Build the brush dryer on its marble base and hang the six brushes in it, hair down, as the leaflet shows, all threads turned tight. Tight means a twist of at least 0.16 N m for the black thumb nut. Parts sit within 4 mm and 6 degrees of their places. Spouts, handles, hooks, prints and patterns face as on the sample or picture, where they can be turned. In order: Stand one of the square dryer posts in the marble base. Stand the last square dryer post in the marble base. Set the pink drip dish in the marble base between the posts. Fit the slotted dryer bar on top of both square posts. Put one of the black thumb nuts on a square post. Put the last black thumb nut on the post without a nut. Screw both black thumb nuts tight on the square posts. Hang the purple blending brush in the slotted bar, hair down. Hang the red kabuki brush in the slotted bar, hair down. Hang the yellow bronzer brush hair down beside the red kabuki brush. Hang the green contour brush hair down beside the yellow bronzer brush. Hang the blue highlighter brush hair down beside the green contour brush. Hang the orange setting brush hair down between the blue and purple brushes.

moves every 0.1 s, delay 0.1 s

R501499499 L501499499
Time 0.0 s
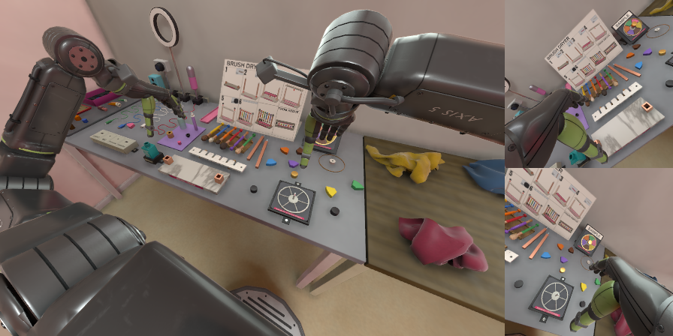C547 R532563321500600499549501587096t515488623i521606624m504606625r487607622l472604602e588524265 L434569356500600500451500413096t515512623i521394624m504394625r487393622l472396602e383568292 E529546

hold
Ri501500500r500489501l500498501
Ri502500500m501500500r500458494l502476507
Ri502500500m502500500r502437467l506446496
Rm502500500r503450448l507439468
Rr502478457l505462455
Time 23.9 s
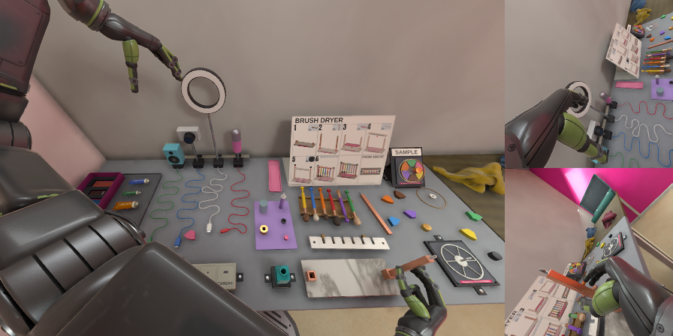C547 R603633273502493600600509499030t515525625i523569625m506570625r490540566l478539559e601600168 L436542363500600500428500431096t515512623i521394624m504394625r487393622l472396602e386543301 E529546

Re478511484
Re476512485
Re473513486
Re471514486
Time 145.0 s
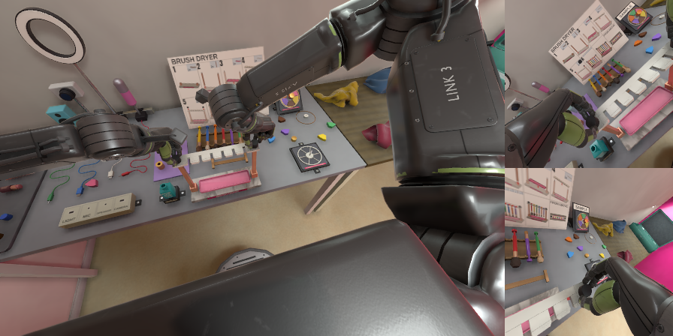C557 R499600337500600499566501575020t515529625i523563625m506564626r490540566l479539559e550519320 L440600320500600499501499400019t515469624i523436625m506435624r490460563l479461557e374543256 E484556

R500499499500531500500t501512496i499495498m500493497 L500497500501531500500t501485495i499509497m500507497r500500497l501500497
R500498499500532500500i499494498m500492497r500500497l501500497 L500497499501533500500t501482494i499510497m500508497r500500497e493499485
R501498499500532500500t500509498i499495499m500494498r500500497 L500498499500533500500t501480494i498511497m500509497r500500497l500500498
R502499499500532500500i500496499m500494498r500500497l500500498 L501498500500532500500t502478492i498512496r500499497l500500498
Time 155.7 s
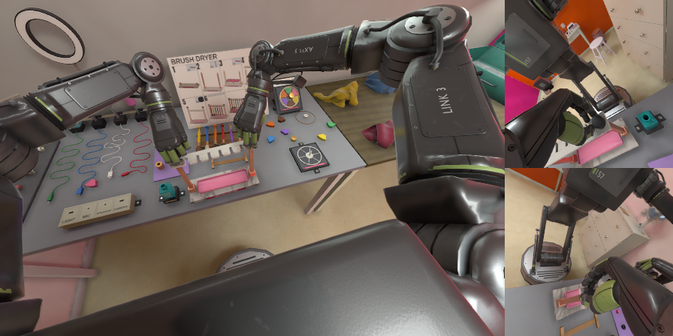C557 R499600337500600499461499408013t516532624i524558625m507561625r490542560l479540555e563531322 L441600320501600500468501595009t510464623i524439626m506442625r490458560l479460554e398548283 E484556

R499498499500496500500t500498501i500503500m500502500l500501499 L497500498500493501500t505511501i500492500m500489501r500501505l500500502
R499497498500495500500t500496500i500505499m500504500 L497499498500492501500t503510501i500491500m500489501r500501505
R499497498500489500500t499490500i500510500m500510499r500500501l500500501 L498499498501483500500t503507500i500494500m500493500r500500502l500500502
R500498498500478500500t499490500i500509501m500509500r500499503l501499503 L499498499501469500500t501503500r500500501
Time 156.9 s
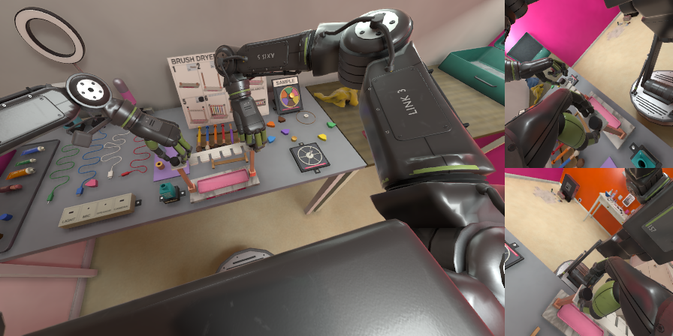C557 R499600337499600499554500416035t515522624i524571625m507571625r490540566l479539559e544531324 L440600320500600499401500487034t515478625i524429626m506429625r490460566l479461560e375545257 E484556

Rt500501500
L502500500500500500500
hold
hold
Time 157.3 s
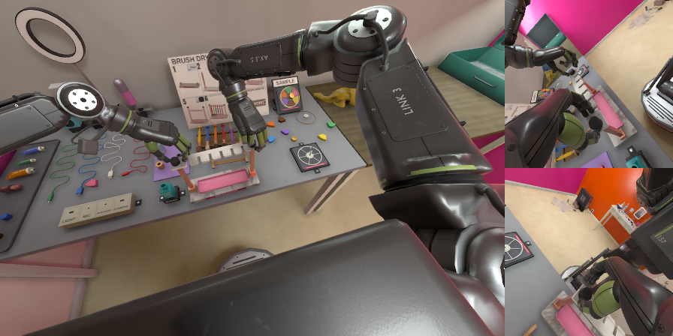C557 R499600337500600499559499419035t515522624i524571625m507571625r490540566l479539559e543532324 L441600320501600500402501478034t515478625i524429626m506429625r490460566l479461560e374546256 E484556

R501499498
hold
R502499498 L500499499
hold
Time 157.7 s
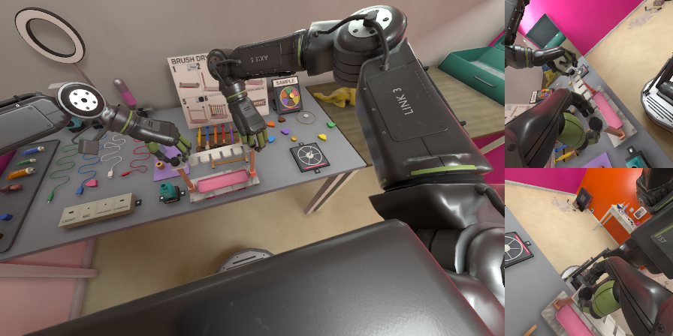C557 R499600337500600499559499419034t515522624i524571625m507571625r490540566l479539559e544531324 L441600320500600500402500479034t515478625i524429626m506429625r490460566l479461560e374546256 E484556

hold
hold
R500499500 L500498497
R498499502 L499498496
R497500502 L499498496
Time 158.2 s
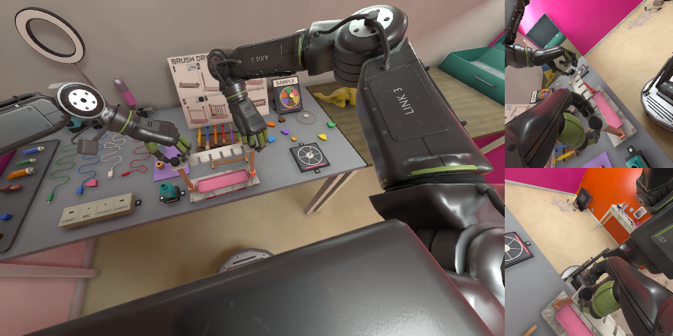C557 R499600337500600499559499419034t515522624i524571625m507571625r490540566l479539559e543532324 L440600319500600500402500479034t515478625i524429626m506429625r490460566l479461560e374546255 E484556

R498500502 L500499497
L500499498
hold
hold
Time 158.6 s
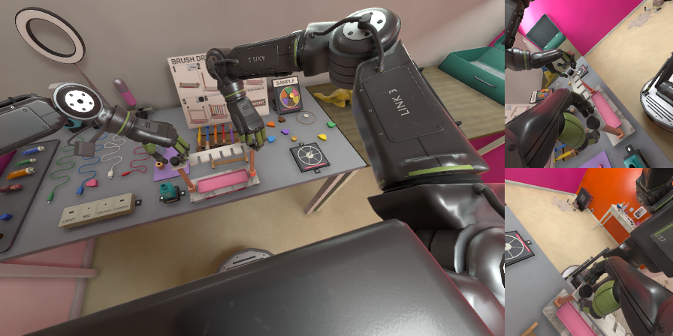C557 R498600338500600499559499419034t515522624i524571625m507571625r490540566l479539559e542532324 L440600319500600500402500479034t515478625i524429626m506429625r490460566l479461560e374546255 E484556

hold
R501499499
hold
R501499500
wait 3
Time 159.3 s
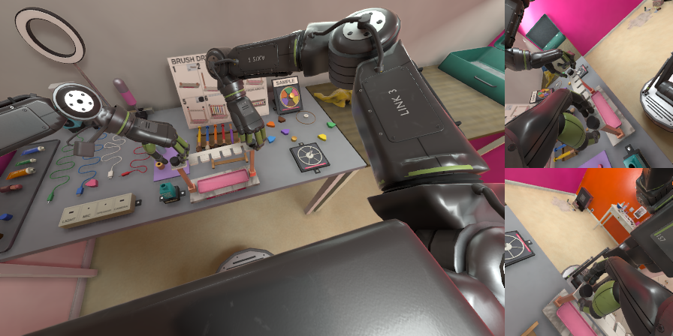C557 R498600338500600499559499419034t515522624i524571625m507571625r490540566l479539559e542532324 L439600319500600500402500479034t515478625i524429626m506429625r490460566l479461560e374546255 E484556

R501499499500501501500t500511500i500489500m500489500 Lt500494500i500506500m500505500
Rt500510498i500495499m499495499l500500499
R501499499500501500500t500503500i500496500m500497500l501500500 Lt500495500i500506500m500505500
R501499499500501500500t500505499i500497499m500496499 Lt500495500i500504500m500505500
R501499499500502500500t502521493i498488497m499487495r500501498l500500499 Lt501490497i499505498m500505498r500500499l500500499
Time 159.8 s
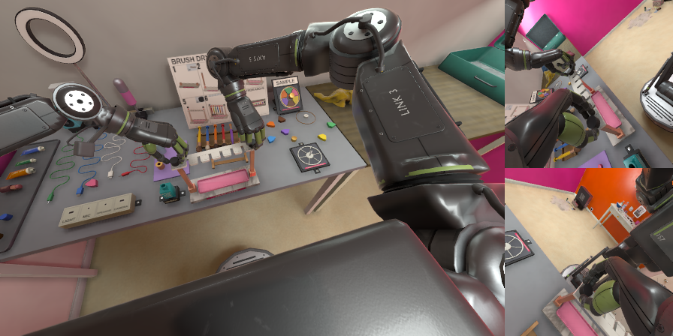C557 R497600338500600499557499418022t515529624i524565625m506567625r490540566l479539559e542532324 L439600319500600500402500479023t515473625i524435626m506434626r490460566l479461560e374546255 E484556

Rt504536483i497481493m499481491r500500497l500500497 Lt502479493i499510497m500509496r500500497l500500497
R501499499500501500500t504537482i497482493m499480491 Lt503473489i498513495m500511494
R501498499501503500500t503529488i498487495m499484493r500500497l501501497 Lt502476491i498512496m500509496r500500497l501500497
R501498498501512500500t503531485i498485494m498481491r500500497 Li498514496r500500497l501499498
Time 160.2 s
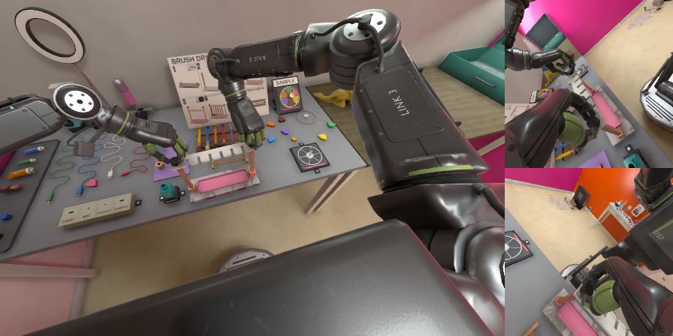C557 R498601338500600499556499417015t516533623i523561624m507565625r491540563l479539556e542532324 L439600318500600500402500479017t515470624i524436625m506438624r490460563l479461557e374546255 E484556

R501498498500521501500t504535482i498484493m498479490l500501498 Lt503477492i498513496r500500497l501499498
R500498499500526501500r500500497l500500498 Lt503479493m499507498r500500497l500500498
R500499499500527500500t506534483i498485494l500500498 Lt502481493i498511496m500506498r500500497l500500498
R500498499500527500500t506532484i497485494r499501497l500501498 Lt502483495i498509497m500504499l500500498
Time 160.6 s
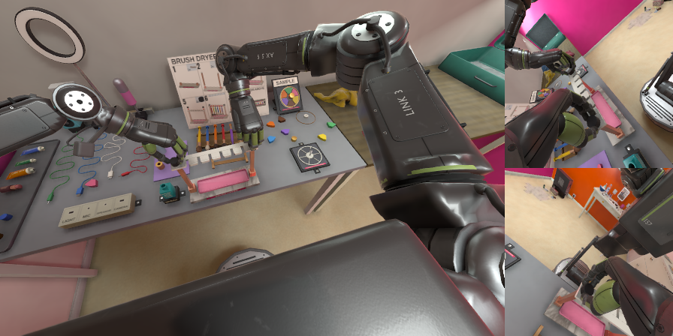C557 R498601338500600499533499406014t513534623i524560624m502564625r491540560l479540554e546533324 L439600318500600500402500479017t515470624i524437625m506439624r491460560l479460555e373546255 E484556

R500498498500525501500t507531486m503480491l500501498 Lt502485496i499508498m500503499r499499498l500499498
R500498498500516501500t508530486i496487495m503481491 Lt502486496
Rt509529487r500501499l500501499 Lt502486496i499507498m500502499l500499499
R499498499t509527488i496488495m501482491 L501499500t501487497r500499499l500499499
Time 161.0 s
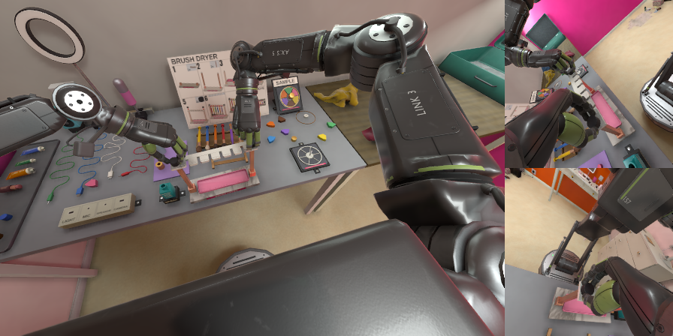C557 R498601338500600499501499400014t511534623i525560624m504565625r490541557l478541552e553534324 L439600318500600500402500479018t515471624i524437625m506438624r490460557l479459552e373546255 E484556

Rt508526489m501482492r500502499 Lt501488497i498506498m500501500
Rt508525490i497488496m501483493 Lr500499499
Rt508523491i497489496m501484493 Lt501489497
R500498498500502500500t504512496i499494498m501492497 L502499499500501500500t501495499i500503500m500501500
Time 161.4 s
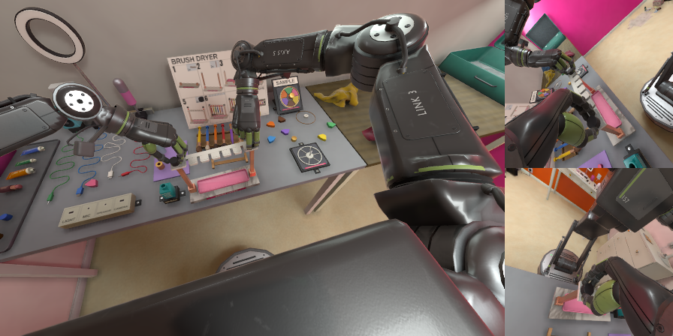C557 R498601338500600499500499400015t512533623i524561625m505565625r490543556l478542551e553534324 L439600319500600500402500479019t515471624i523437625m506438625r490459556l478458551e373546255 E484556

R500498498500505500500t499500500i500500499m499500500r500499500 L502498499500504500500t500501500i501500500m500500499
R500497499501506500500t500498500i500502500m499502500e501496499 L501498499500505500500t500502500i500498500m500498500
R500497499501507500500t500497500i499504500m499504500 L501498499500506500500t500504500i500496500m500495500
R500498499500516500500t502492500i500508500m501508500r500499502l500499502 L501498498500513500500t500505500i500493500m500493501r500501502l500501502
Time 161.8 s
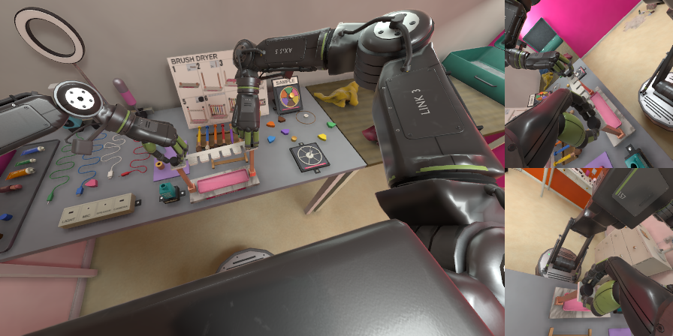C557 R497600338500600500491500400021t512529623i525564625m504567625r490542556l478542551e554532324 L439600319500600500401500485024t515475625i524435625m506436625r490458556l478458551e374546256 E484556

R501498499500530500500t503491500i499509500m502506500r500499503 L501499499500524500500i500494500m500494501r500501503l501502503e511501518
R502500499500539500500t503494501i499506501m502502500r500499507l501498505 L502500499500531500500t500502500m500496500r500501507l501503504
R503500500500542501500i499502501m501499500l500499504 L502500499500533501500l500501505
R502500500500542501500t501500501l500500503 L502500499500533501500r500500504
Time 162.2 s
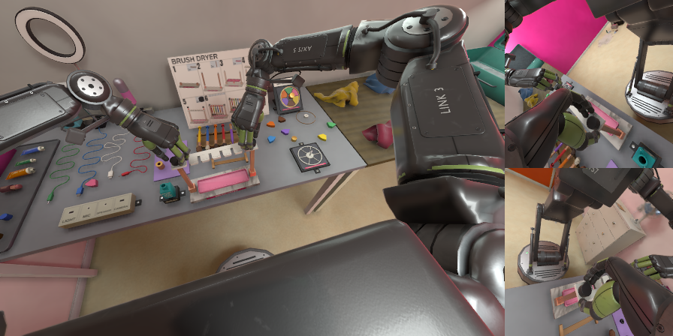C557 R497600338500600499443500418036t515522624i524572625m506572625r490540562l478540556e567530321 L439600319500600499404500527034t515478625i524429626m506429625r490460562l479461556e380548265 E484556

R501500499500542500500i500499500r500500502l500500502e531488487 L502499499501533500500r500500502l500500503
R501499498500531500500r500500502 L501500498500525500500r500500502
R500498498500514501500r500500502l500500501 L500500499500512500500r500500502
Rl500500501 Ll501500501
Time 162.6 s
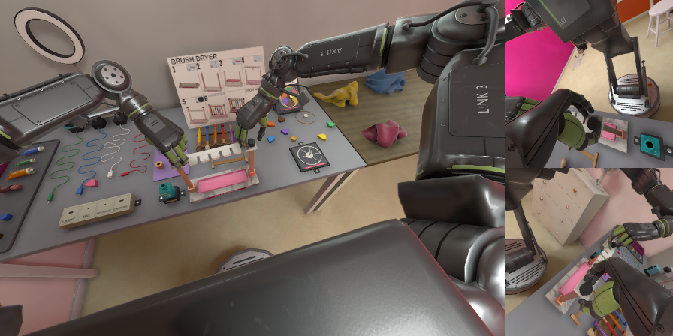C557 R497600338500600499413499450035t515522625i523571626m506572625r490540565l478540558e576527317 L439600319500600500419500559034t515478625i524429626m506429625r490460565l478461559e385549272 E484556

Rr500500501l501499502 L499499499
Rl501500501
Rl501499501
Rt500506500i500495500m500495500 Lt500492500i500508500m500506500
L500499499t500494499i500503500m500502500
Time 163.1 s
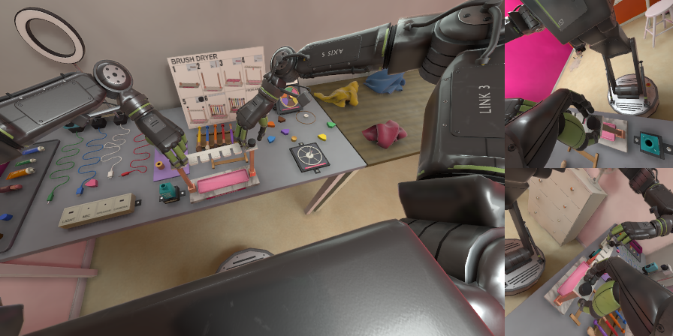C557 R497600338499600499413499450034t515522625i524571626m506572625r490540566l479539559e577527317 L439600319500600500419500559034t515478625i524429626m506429625r490460566l479461560e386549272 E484556

Rt500505500i500494500m500495500 L500499499500501500500t502480495i499510498m500508498r500500498l500500498
Rt500505500i500495500m500495500 L500499499t500501500i500506500m500504500r500500501l499500500
Rt501510497i499494498m500495498r500500499l500500499 L500499499500502500500i500499500r500500501l500500501
R500499499t502523492i498488496m500490495r500500497l500500498 Li500499500m500503501r500500501
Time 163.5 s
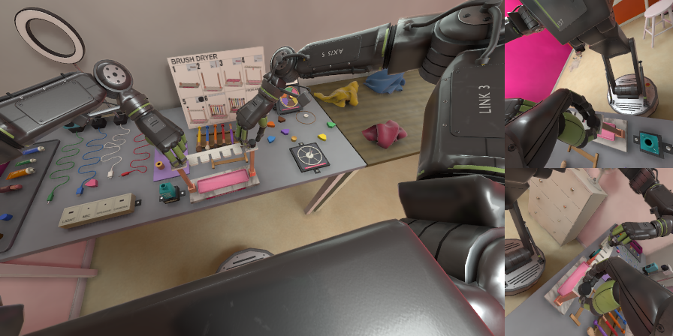C557 R497600338499600499413499450023t515528625i524566626m506566626r490540566l479539560e577527317 L439600319500600500419500559020t516471624i524435625m506436624r490460565l479461559e386549272 E484556

Rt502523491m500490495l501500497 L500499499500501500500t500495499i499504499m500501500l501500500
Rt501516494i499492497m500493497r500500497 L500499499500501500500t502478493i498513496m500508496r500500498l500500498
R499498499t502518493i499490496m500491496r500500497l501501497 L500499499500504500500t504464485i497520493m499514492r500500497l501500497
Rt502519493i499489497r500500497 L500499499500513500500t504464484i497520492m499515492r500500497e511497511
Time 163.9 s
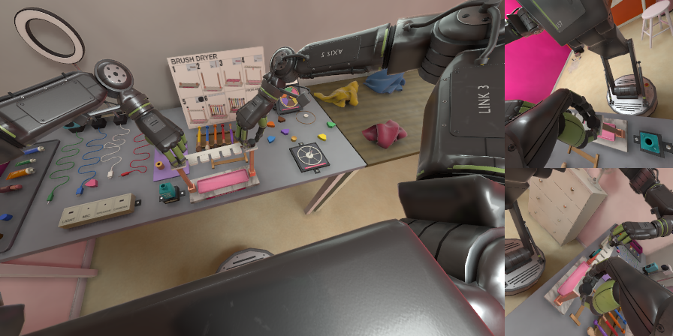C557 R497601338499600499413499450018t516532623i524565625m506564624r490540563l480539557e576527317 L439600319500600500421500561018t516471624i523437625m506439624r490460565l479461559e387549273 E484556

R500498499t502523492i498487497m499488496r500500497l500500498 L501498499501522500500i497521492m500515493r500500497l501499497
Rt502525490i498486496m499488495r500500497l500500498 L502498499501525500500t503462481i497523491m500516492r500500497
Rm500487495l500500498 L501499498500526500500i497524490r500500497l500500498
Rt501523492i498487496m500488496r500501498l500501498 L500498498500526500500t500465484i497523491m500513494r500500497l500500498
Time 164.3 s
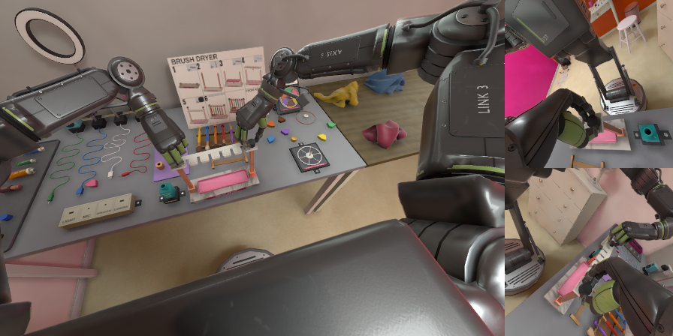C557 R497601338499600499413499450017t516532623i524564625m505564624r491540559l479540553e576527317 L439601319500600500444500583016t519469623i523436625m505441623r490460561l479460555e393549278 E484556

Rt501521492i497488496m500489496 L500498498500524500500t498467485m501511495l500500498e517492513
Rt501519493i498489496m499490496r499501498l500501499 L499498498500515501500t495467484m501509495r500499497l500499498
Rt500516495i498490497m500492497r499501499l500501499 Lt492469486i500523491m501507496l500499498
Rt500514496i499491498 Lt490471488i500522492m501506497
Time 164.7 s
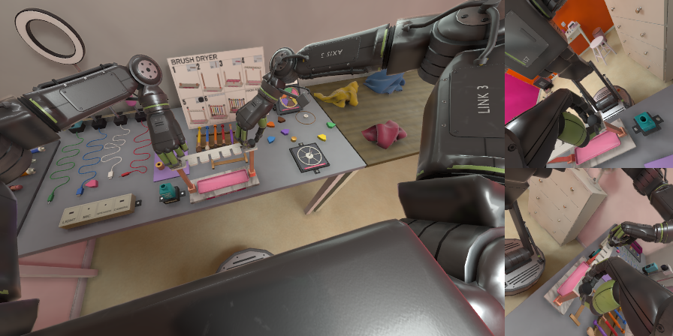C557 R497601338499600499413499450017t516532623i524564625m506564625r490541557l479541552e576527317 L439601319500600500468500595014t523468623i521435626m505443623r490460558l479460553e397547281 E484556

Rt500513496m500492497r500502499l500501499 L498498497500500500500t489473488i499521492m501506497r499499499l500499499
Rt500509497i499494498m500495498r500501499 L499498497500499500500t494481493i498514495m501504498
R500499499500499499500t500503499i499498499m500498499r500499500 L499499498500496500500t498494498i499504499m500502499r501500500
R500499499500498499500t500499500i500501500m500501500l500499501 L499499498500493500500t501501500i499499500m500499500r501501501l500501501
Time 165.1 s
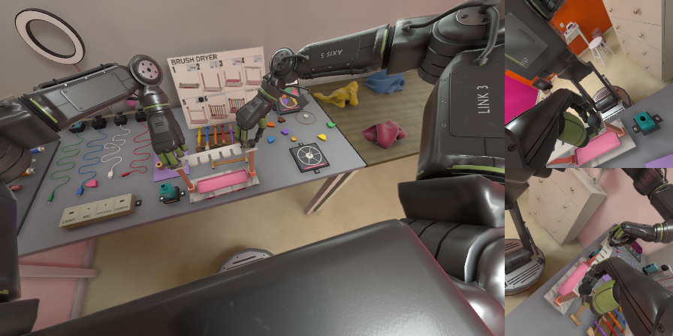C557 R497601338499600499413499450018t516531624i525565625m506565625r490542556l478542551e576527317 L439601319500600500467500595015t522469623i524436626m505442623r490459557l478459551e396547281 E484556

R500499499500498500500t500497500i500503500m500503500 L498498498500492500500t501503500i499496500m500497500
R500499499500498500500t500494500i500505500m500505500r500500501 L499499498500493500500t501504500i499495500m500495500
R500499499500497500500t499488500i499511499m500512500r500500503l501499504 L499499498500495501500t496512500i500488499m500485501r499500503l501501502
R499497498i499508499m500508500r500499503l501499503 L500498499500496500500t494510500i500492499m501483501r499501504l501502503
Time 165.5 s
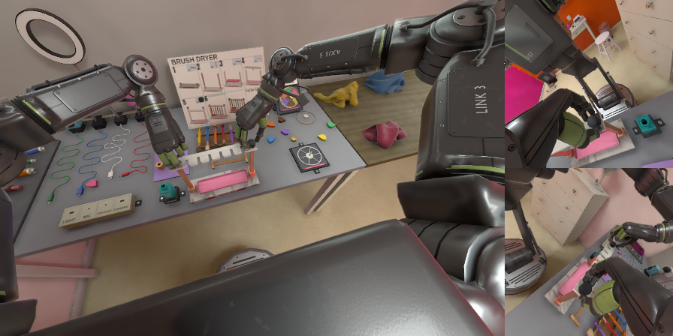C557 R497601338500600499415499447028t516527624i524569626m506569625r490541557l478541552e575527318 L439601319500600500458500591025t523474624i523431626m505437623r491460558l478460552e395547280 E484556

R499492498t499494500i500504500r500499506 L500492499500498500500t494506501i500496500m501490502l500501505
R500485499l501498503 L500486499m501498501r500500502l500500504
R501480499r500500504 L500479499t498500500r500500502e502488500
R500478498r500500502l500499503 L500477499t499500500r500500502l500500502
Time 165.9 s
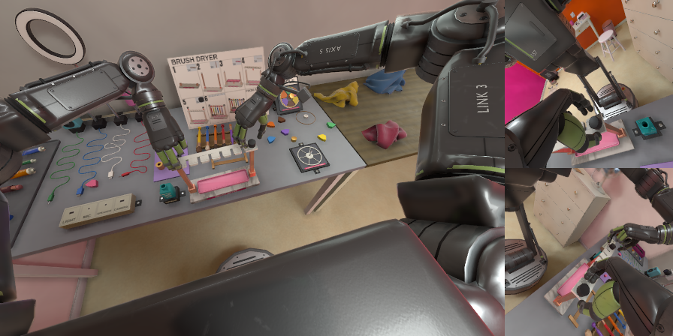C557 R497597338500600499416499446042t515518624i524576625m506576625r490540563l479539556e576525317 L439597319500600500456500590043t516482624i523424626m506424625r490460562l478461557e395545280 E484556

R500480498r500500502 L500480498t499500500r500500502
R500485499 L500486499r500500502
R500492499l500501501 L500492499
Lr500499502l501500501
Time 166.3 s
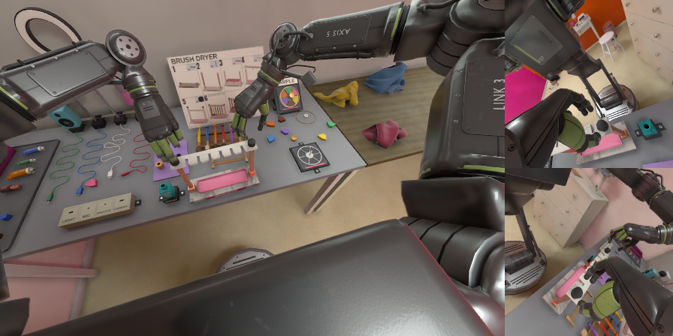C557 R497589338500600499416499446042t515518624i524575625m506576625r490540565l478538558e576523316 L439589319500600500456500590042t515482624i523425626m506425625r490460564l478461559e395541280 E484556

R500499499
Rl501500501
R500499499501499500500 Lt500499500i500501500m500501500
R500499499501495500500t501508499i499496499m500496499r500501499l500500499 L500499499500497500500t500493499i500504499m500503499r500500499l500500499
